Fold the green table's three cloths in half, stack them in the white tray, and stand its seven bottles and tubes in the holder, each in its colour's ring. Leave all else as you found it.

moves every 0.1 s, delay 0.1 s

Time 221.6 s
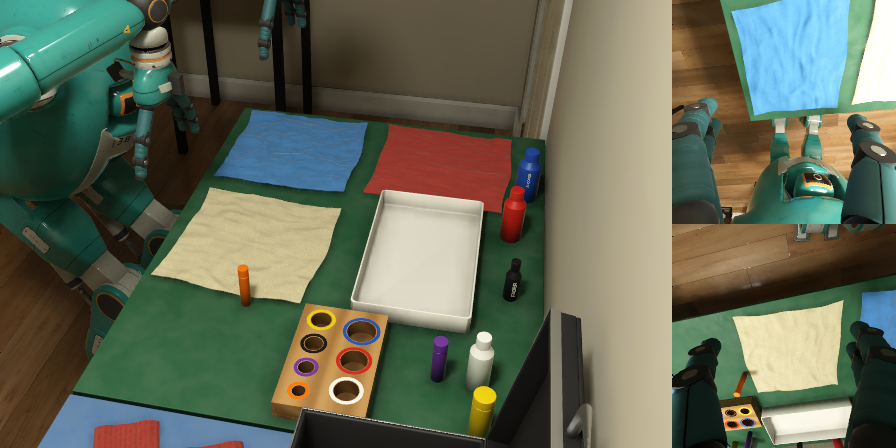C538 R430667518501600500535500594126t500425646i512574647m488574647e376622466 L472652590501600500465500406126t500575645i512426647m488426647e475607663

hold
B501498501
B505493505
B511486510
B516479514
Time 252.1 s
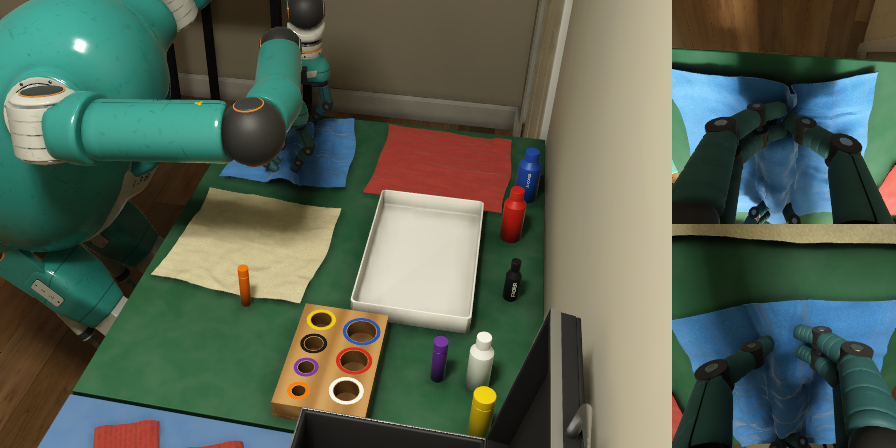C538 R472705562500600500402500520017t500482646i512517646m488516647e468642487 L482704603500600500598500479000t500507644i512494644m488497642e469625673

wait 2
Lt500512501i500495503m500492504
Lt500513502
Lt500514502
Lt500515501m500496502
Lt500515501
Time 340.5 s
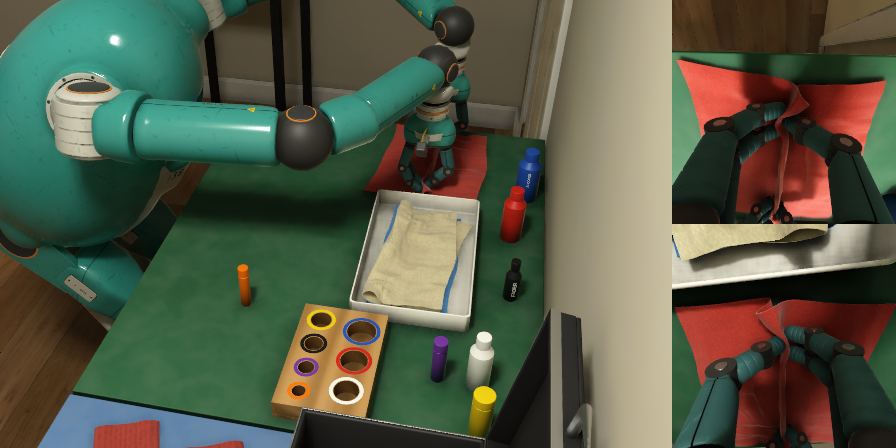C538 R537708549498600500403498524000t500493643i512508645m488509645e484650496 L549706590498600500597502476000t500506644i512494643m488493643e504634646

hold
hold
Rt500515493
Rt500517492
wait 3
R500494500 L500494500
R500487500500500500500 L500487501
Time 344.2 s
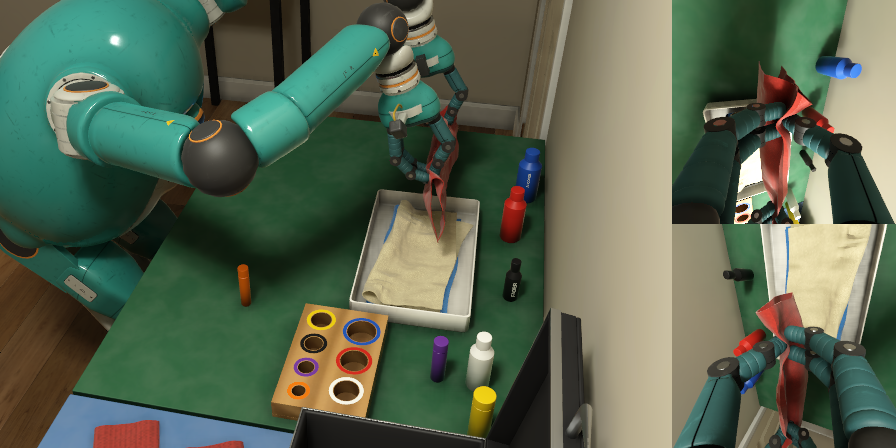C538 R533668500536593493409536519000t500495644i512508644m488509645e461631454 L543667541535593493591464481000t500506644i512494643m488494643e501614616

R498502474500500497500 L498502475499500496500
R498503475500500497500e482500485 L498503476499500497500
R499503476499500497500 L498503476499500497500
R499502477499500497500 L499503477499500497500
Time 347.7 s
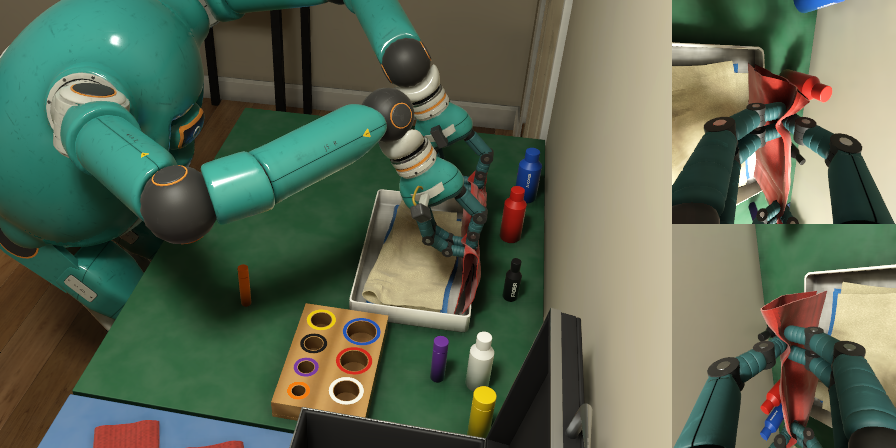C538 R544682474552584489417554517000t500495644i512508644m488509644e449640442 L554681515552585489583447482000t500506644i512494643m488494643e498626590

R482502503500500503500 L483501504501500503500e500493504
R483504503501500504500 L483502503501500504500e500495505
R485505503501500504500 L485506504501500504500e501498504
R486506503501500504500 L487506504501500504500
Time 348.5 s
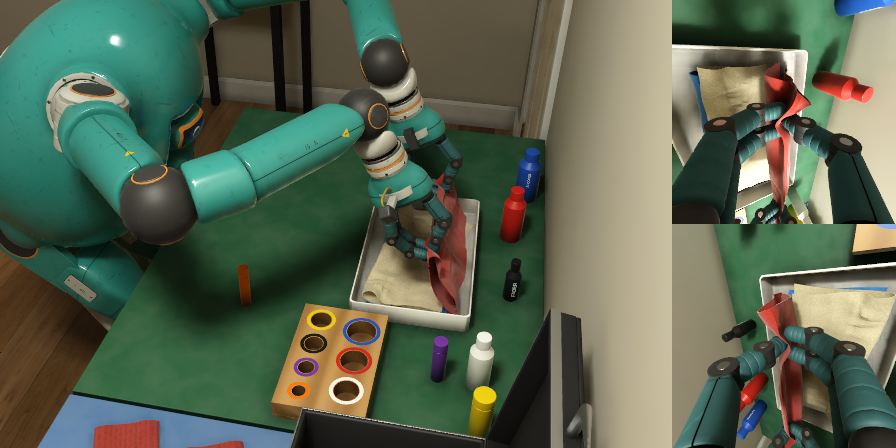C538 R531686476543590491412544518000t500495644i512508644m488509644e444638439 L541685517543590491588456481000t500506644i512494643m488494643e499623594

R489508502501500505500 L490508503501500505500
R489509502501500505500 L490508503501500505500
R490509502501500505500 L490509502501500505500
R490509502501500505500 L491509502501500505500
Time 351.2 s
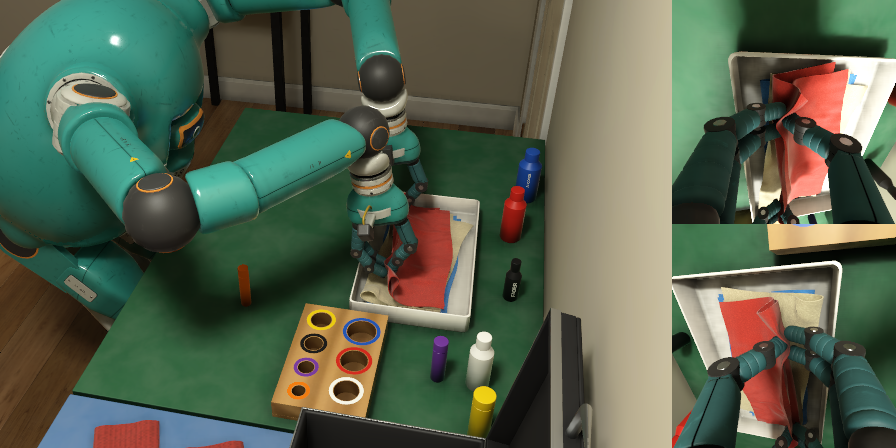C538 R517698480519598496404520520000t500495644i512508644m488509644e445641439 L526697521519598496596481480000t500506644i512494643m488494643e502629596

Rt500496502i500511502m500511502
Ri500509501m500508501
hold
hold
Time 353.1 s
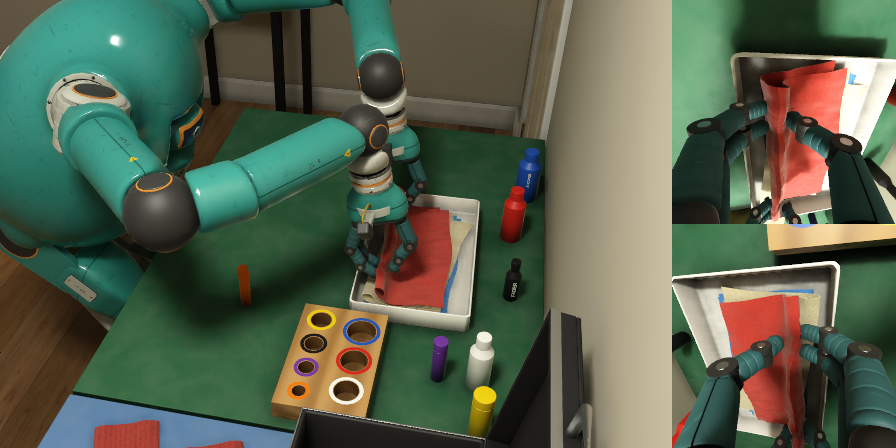C538 R517696480519598496404519520015t500491646i512523646m488523647e445641439 L525695522519598496596481480015t500509646i512477646m488477647e502629596

R495485500 L496485502
R493484500 L496484505
R492483500 L495484508
R491484500 L495485510
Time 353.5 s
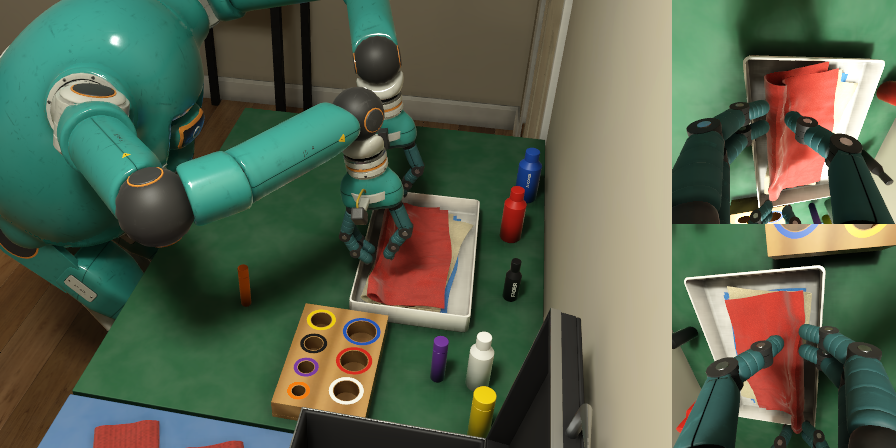C538 R515689480518598496404519520015t500491646i512523646m488523647e443638438 L523688523519598497596481479015t500509646i512477646m488477647e501625597

R490485500 L496487510
R490487499 L497488511
R491490499 L497491510
R495495499 L498495507
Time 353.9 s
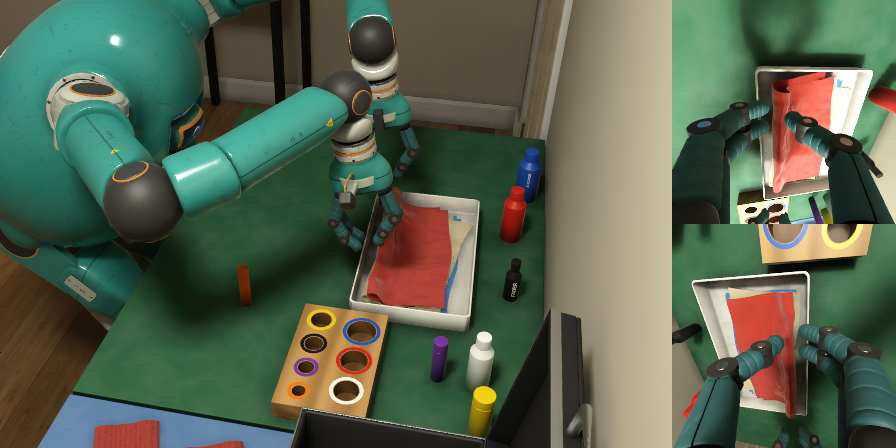C538 R510683480518598497404519520015t500491646i512523646m488523647e440636437 L521683528519598496596481479015t500509646i512477646m488477647e501621602

L499499502500500500500
R500500500
hold
R500499501500501500500t500488500i500497500m500497500 L500499502t500511500i500503500m500503500
R501497504501503500500t500480500i500505500m500505500 L498496509500502500500t500520500i500495500m500495500
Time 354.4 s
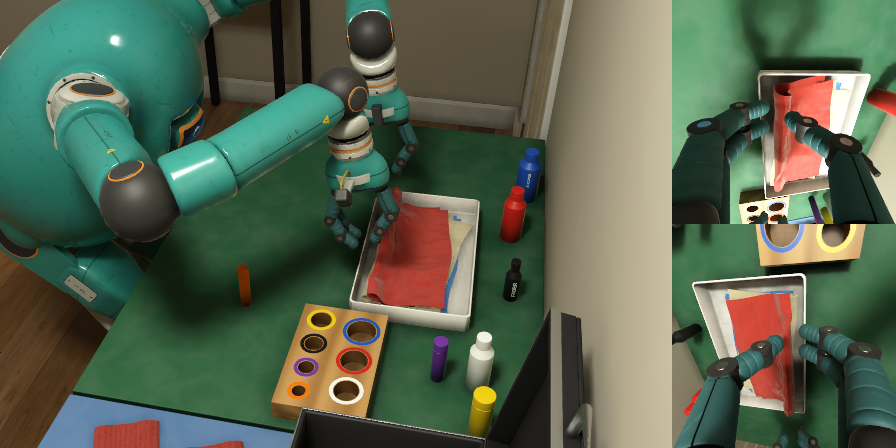C538 R510682480518598496404519520015t500491646i512523646m488523647e439635437 L521682528519598496596481479015t500509646i512477646m488477647e501620604

R502494508501506499500t500477500i500514500m500514500 L496493518501504500500t500527500i500486500m500486500
R503492511501509499500t500472500i500523501m500523500 L495491524501505501500t500526500i500477500m500477500e501491524
R504492512502510499500t500471500i500527500m500527500 L495490527501505501500t500528500i500473500m500473500e500489527
R504492513502511499500t500470500i500528500m500528500 L495489529501505501500t500527500i500472500m500471500
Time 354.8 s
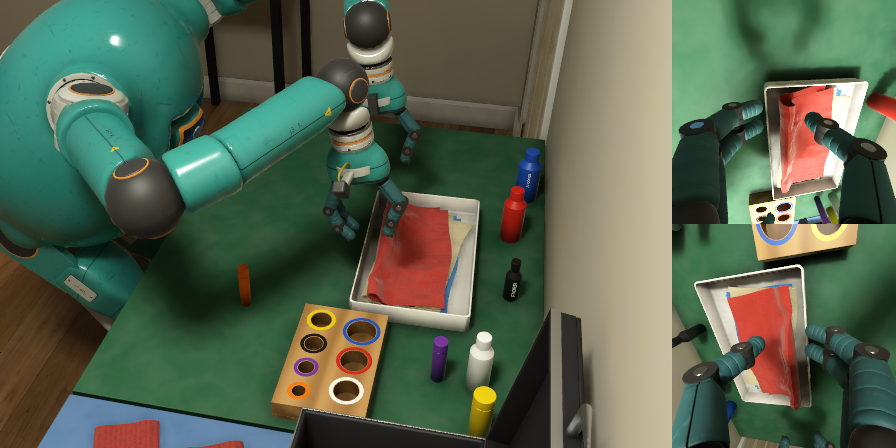C538 R510680483519598496406519529048t500468646i512533647m488533647e441635438 L519680535518598496595482475050t500534646i512467647m488467647e502618610

R505492514502511499500t500470499i500529499m500529499 L494489530501506501500t500530500i500471500m500473500
R506493516502511499500t500476500i500523500m500523500 L493489532501506501500t500524499i500477500m500480500
R507493517502512499500t500486500e513493510 L493488534502506501500t500514500m500489500
R507494519502513499500i500507499m500507499e514493511 L493488535502507502500t500506499i500493499m500491499
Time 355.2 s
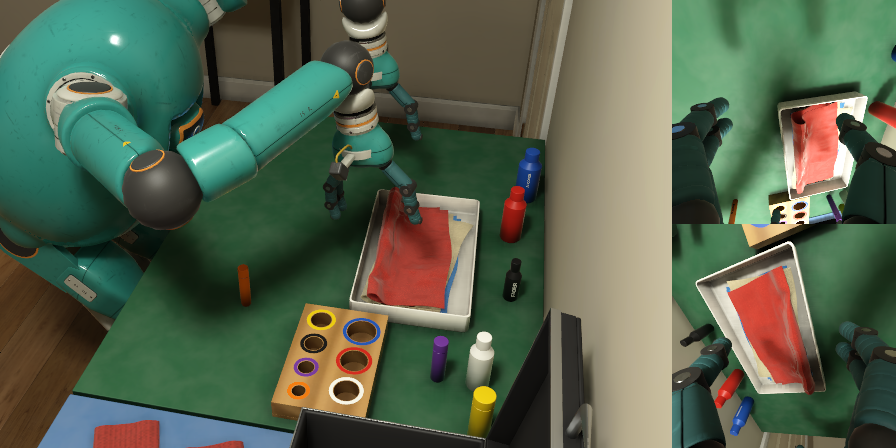C538 R512677489520598496412519544118t500432646i512567647m488567647e446634441 L516675548517599496593483467117t500568647i512433647m488435647e501615624

R507495520502514499500t500496499e515497511 L493489536502507502500t500504499m500495499
R508498521503514499500t500498499i500501500 L493489537502508501500
R509499522503515499500i500501500m500501500 L493489538502508501500t500502500
R512500524504516498500 L493489540502509501500
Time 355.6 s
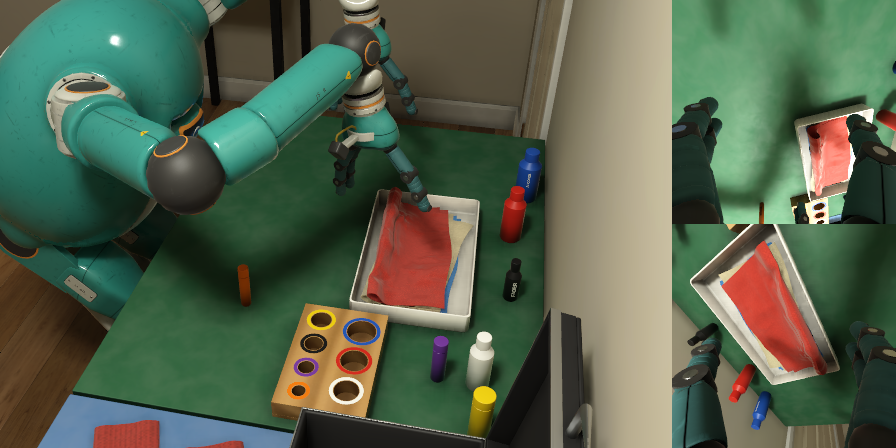C538 R516675497520598496423518561126t500425646i512574646m488573646e453632446 L513671563514599497589486456126t500575645i512427647m488427647e499613639

R514501526505517498500 L494490541501509501500t500499500e485498539
R517503527506517498500 L494490542501509501500
R519504528506517498500 L493489543502510501500
R521505528505517498500 L493490543502510501500
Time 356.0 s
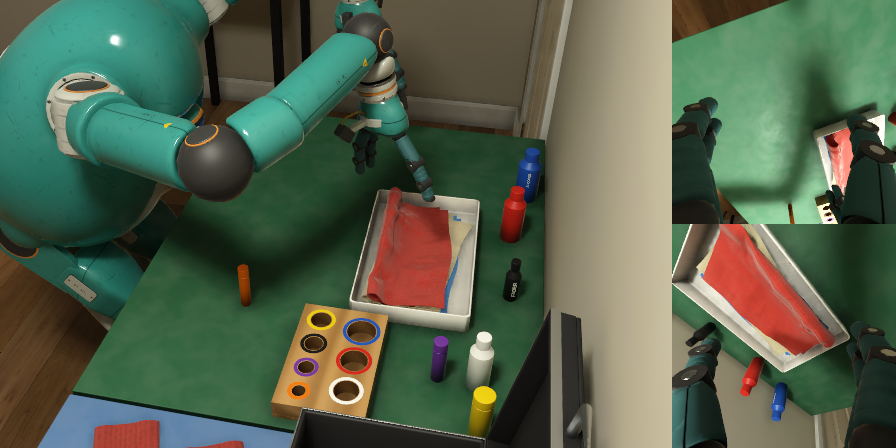C538 R521675508521598498441515580126t500425645i512574646m488574646e461632453 L510666581513599496582487445126t500575646i512426646m488426646e492613656

R522505528505517498500 L493491542502509501500
R522505529505517498500 L494491540502509501500
R522506528505517497500e517502524 L494492538502509501500
R522508526505516498500e516501525 L494494536502509501500
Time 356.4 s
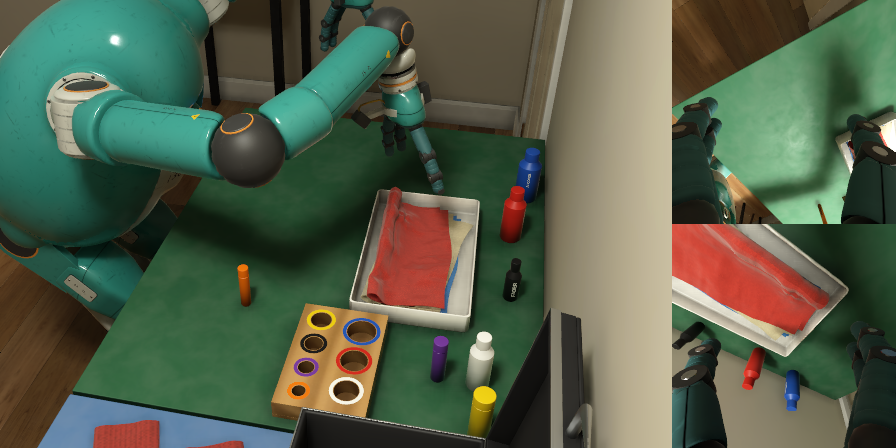C538 R530678521523597500464509593126t500425645i512574646m488574647e470634464 L506662599511599497574490433126t500575645i512426646m488426646e484616671

R521508524505516498500 L494496534502509501500
R519509523505515498500 L495497530501509501500
R518509522505515498500 L495497527501508501500
R517513519505514499500 L494499524501506501500
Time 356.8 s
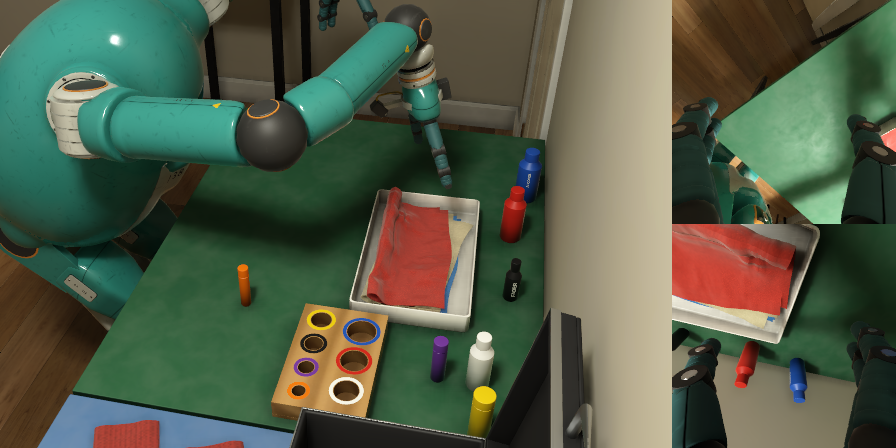C538 R539681532525597501487502599126t500425645i512574646m488574647e476635474 L503660613509600498564492424126t500575645i512426646m488426646e474619682

R516517517504512499500 L495500521501505500500
R514521515504511499500 L496500518501504500500
R513524515504511500500 L496500516501503500500
R512524513503510500500 L497500514501503500500
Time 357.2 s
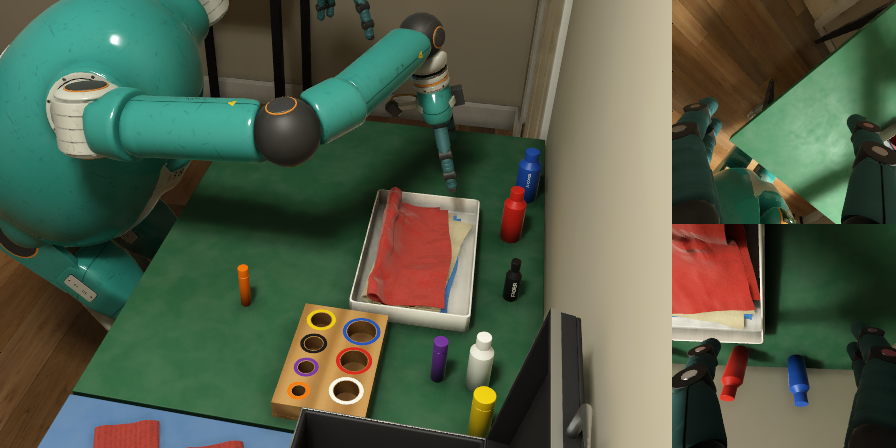C538 R546688540527596502506496600126t500425645i512574646m488574647e480640483 L501660623509600498558493419126t500575645i512426646m488426646e467622688

R510521511503508499500 L497500512500503500500
R506513506502505499500 L498500507
hold
hold
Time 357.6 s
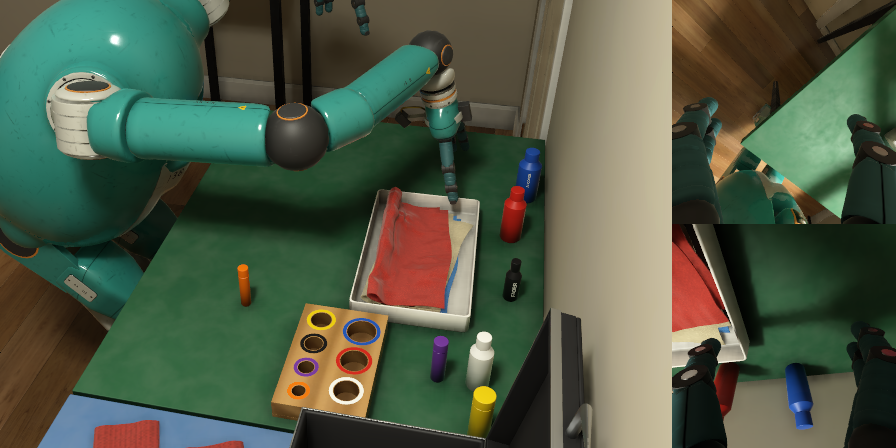C538 R550697544527596503518492598126t500425645i512574646m488574647e482645488 L500660627509600498555493416126t500575645i512426646m488426646e463624691

hold
R501503499
R501507499
R501509499
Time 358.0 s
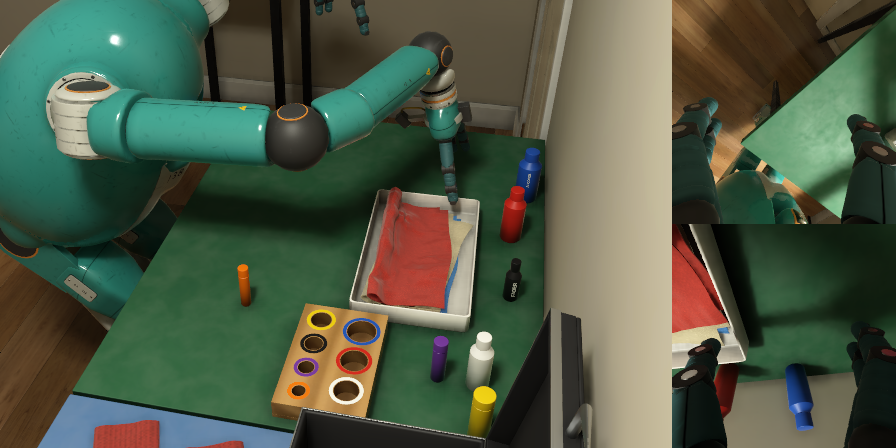C538 R550697544527596503518492598126t500425645i512574646m488574647e482645488 L500660627509600498555494416126t500575645i512426646m488426646e463624691

R500510499
R500510499
R500510499e500502499
R500509500
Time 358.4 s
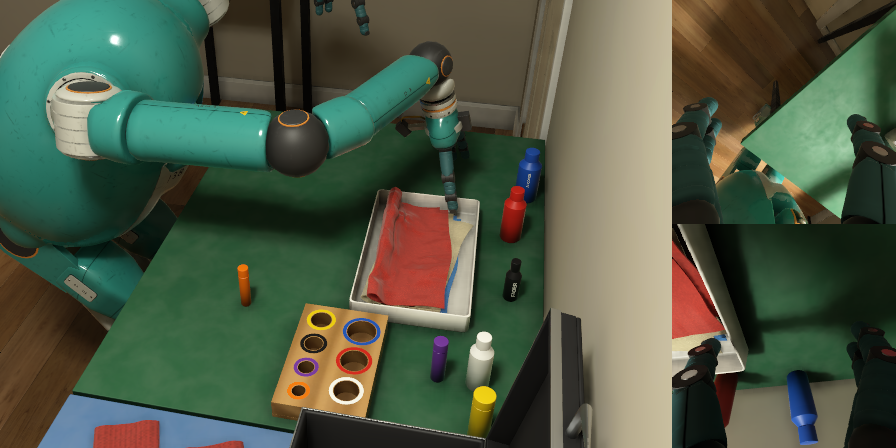C538 R550701544527596503518492598126t500425645i512574646m488574647e482647487 L500660627509600498555494417126t500575645i512426646m488426646e463624691

R500507500
R500505500
hold
hold
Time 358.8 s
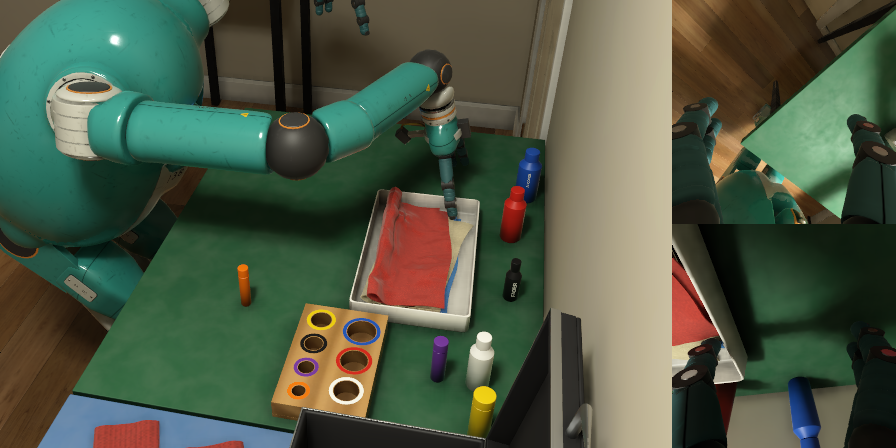C538 R550705544527596503518492598126t500425645i512574646m488574647e482648487 L500660627509600498555494417126t500575645i512426646m488426646e463624691

hold
R500501500
hold
R500501500
R500501500
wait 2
R502501500
R503501499
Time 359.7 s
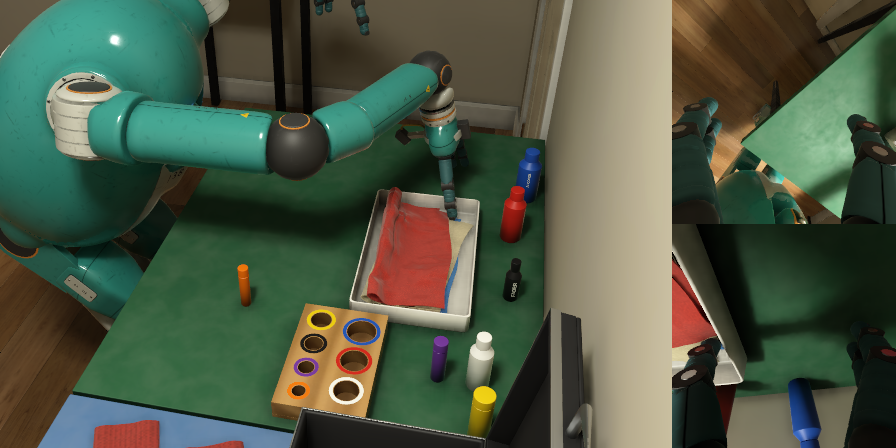C538 R550705544527596503518492598126t500425645i512574646m488574647e483649487 L500660627509600498555494417126t500575645i512426646m488426646e463624691

R504500499
R505500499
R505500499
R504500500
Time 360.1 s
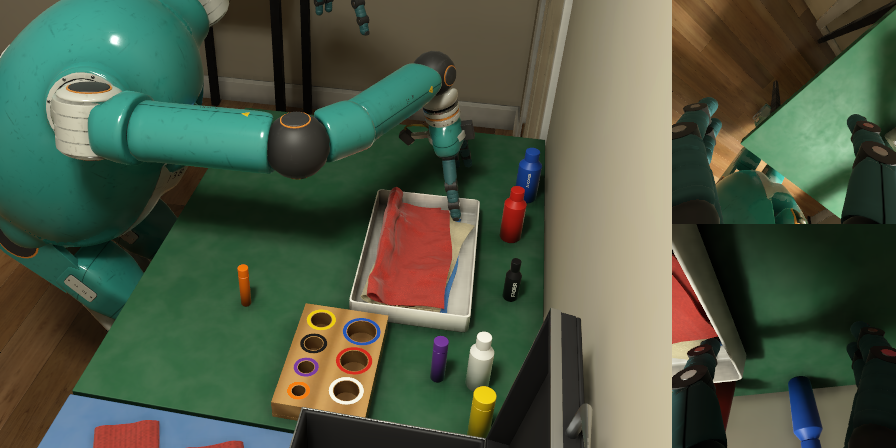C538 R552705543527596503518492598126t500424645i512574646m488574647e483649488 L500660627509600498555494417126t500575645i512426646m488426646e463624691

R502500500t500501501
hold
hold
R502501499
R503501499t500501500
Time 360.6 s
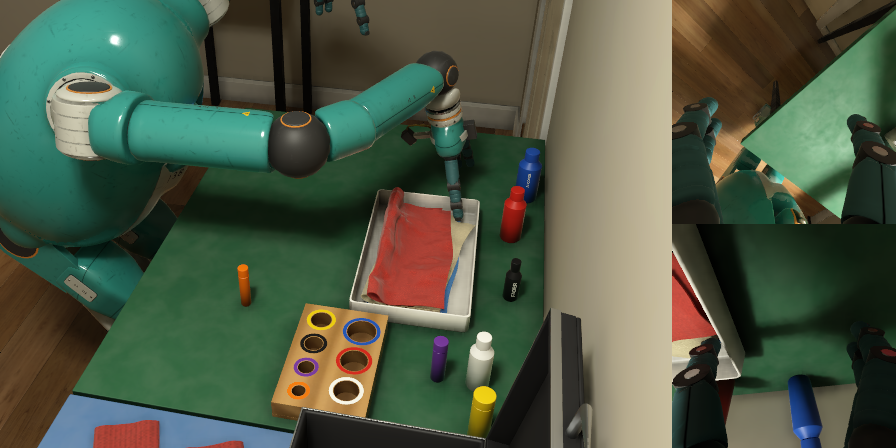C538 R553705543527596503518492598126t500425646i512574646m488574647e483649489 L500660627509600498555494417126t500575645i512426646m488426646e463624691

R504501499
R504501498
R504501498
R504501498
